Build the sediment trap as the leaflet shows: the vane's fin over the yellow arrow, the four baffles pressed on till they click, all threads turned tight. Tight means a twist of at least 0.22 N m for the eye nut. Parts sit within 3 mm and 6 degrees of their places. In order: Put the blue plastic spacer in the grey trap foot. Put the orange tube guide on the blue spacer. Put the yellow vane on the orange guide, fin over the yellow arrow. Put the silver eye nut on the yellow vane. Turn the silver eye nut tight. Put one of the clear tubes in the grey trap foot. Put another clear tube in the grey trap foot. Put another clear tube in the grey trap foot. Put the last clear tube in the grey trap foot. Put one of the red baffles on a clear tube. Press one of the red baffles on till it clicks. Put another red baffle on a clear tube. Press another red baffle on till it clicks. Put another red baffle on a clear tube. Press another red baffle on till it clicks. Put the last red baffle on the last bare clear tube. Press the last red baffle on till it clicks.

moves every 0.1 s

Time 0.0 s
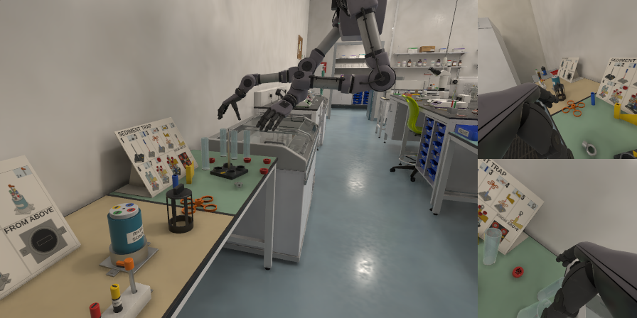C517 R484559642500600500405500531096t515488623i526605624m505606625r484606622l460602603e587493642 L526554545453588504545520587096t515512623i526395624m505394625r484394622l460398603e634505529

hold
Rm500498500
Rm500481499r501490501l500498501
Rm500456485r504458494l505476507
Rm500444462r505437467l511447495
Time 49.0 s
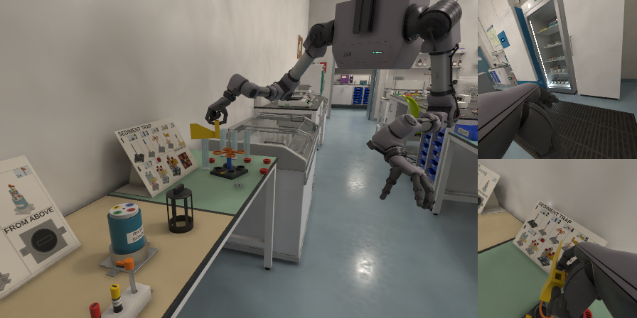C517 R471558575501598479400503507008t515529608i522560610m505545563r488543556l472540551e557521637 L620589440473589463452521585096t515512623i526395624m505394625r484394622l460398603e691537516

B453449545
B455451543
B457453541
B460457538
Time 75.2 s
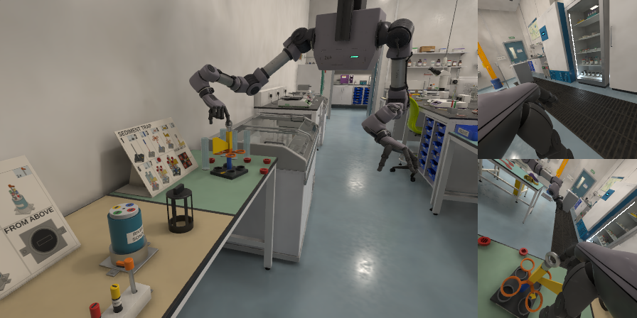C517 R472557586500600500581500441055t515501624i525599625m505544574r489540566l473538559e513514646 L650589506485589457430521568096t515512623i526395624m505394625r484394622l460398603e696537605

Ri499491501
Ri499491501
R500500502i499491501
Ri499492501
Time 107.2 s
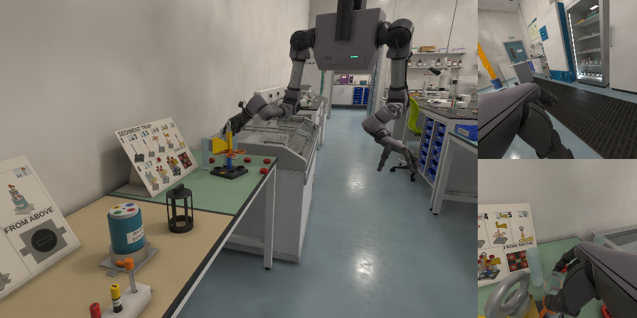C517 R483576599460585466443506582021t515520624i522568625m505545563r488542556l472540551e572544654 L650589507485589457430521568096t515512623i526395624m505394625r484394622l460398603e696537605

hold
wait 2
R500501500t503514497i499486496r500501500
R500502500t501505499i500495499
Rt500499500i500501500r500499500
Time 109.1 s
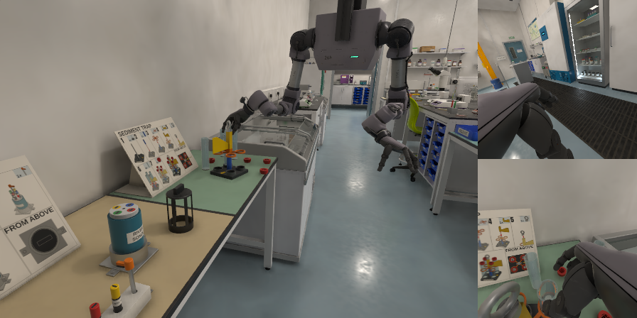C517 R484570602462585463437506578036t515511624i524582626m505543574r489540566l473538559e571543660 L650589506485589457430521568096t515512623i526395624m505394625r484394622l460398603e696537605

R471490514499484501500
R462493512499483501500
R458495509499482501500
R458499507499483501500m500500501
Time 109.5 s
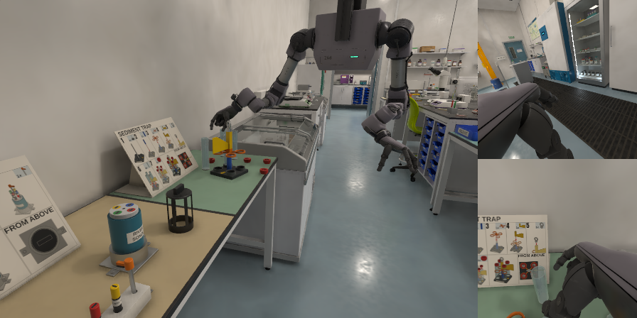C517 R468568606471584453420505560037t515511624i524582626m505543574r489540566l473538559e553532679 L650589507485589457430521568096t515512623i526395624m505394625r484394622l460398603e696537605

R461503507499484501500
R469506505499486501500
R478508502499489501500
R489507499499494501500
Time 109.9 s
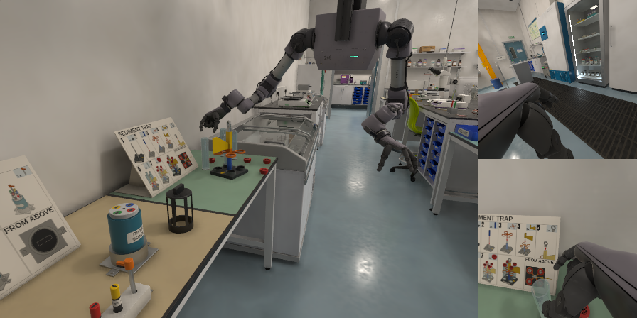C517 R457570608479583448410505544037t515510624i524582626m505543575r489540566l473538559e540521686 L650589507485589457430521568096t515512623i526395624m505394625r484394622l460398603e696537605

R496504499499497500500
hold
R499500501
hold
hold
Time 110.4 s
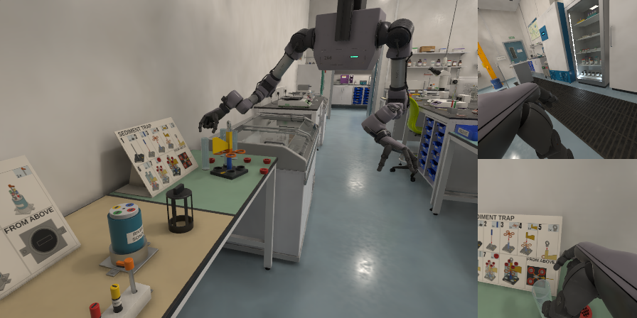C517 R456571607480582447410506542037t515510624i524582626m505543575r489540566l473538559e539521687 L650589507485589457430521568096t515512623i526395624m505394625r484394622l460398603e696537605

R498508495500501501500
R496515490t500501500i500498500
R497520485t500504500i499495500
R496519486
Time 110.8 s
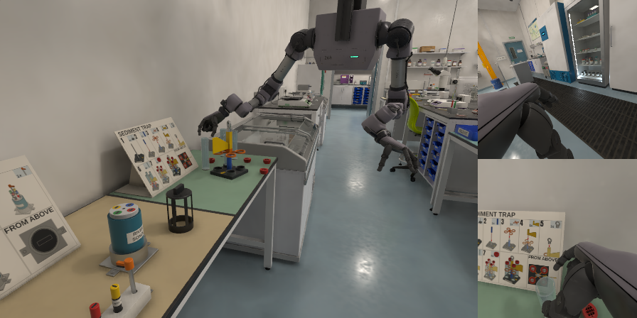C517 R455576604479582447410505543036t515511624i524581626m505543575r489540566l473538559e543527680 L650589506485589457430522568096t515512623i526395624m505394625r484394622l460398603e696537605

R497516489t500504500i500495500
R498511493t500503500i500495500
R499506497t500503500i500495500
Rt500503500i500495500
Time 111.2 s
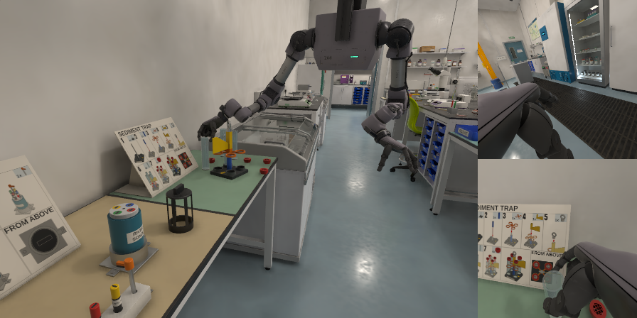C517 R454581601479582447410505543028t515516624i523574626m505543575r489540566l473538559e545531673 L650589507485589457430521568096t515512623i526395624m505394625r484394622l460398603e696537605

R500500500t500504500i500495500
Rt500504500i500495500
Rt500504500i500495500
Rt500501500i500498500
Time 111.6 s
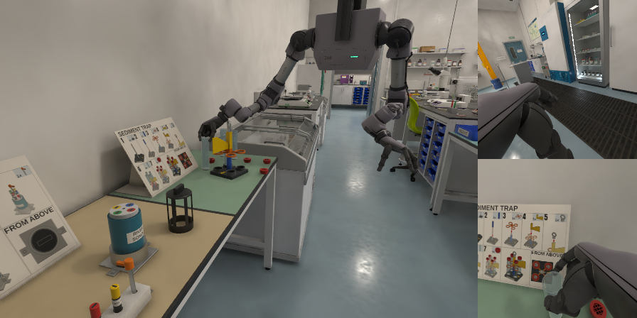C517 R454581601479582447410505543023t515519625i522570626m505543575r489540566l473538559e545532673 L650589507485589457430521568096t515512623i526395624m505394625r484394622l460398603e696537605

Rt500507499i499493498m500500498r500500499l500500499
R500498500t501514497i499487496m500500497r500500497l500500497
R500494500500498500500t502518496i499483495m500500497
R501487500500496500500i499484495m500500497r500500497
